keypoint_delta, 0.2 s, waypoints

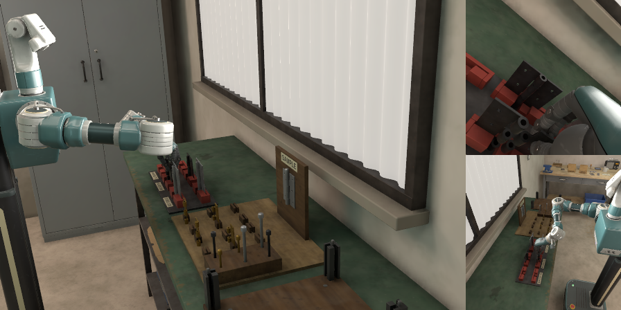R -266 621 1700, 7 100 3, 94 -7 33, 0, tips 16 40 125, 24 53 126, 6 54 125, -10 43 56, -22 42 51. Base. Camera 1490, -2 33 95, 100 6 0

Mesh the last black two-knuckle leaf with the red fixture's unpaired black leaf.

R500500500496500498504500501t502515494i498493498m500493497r500499501l501500500 B500500500
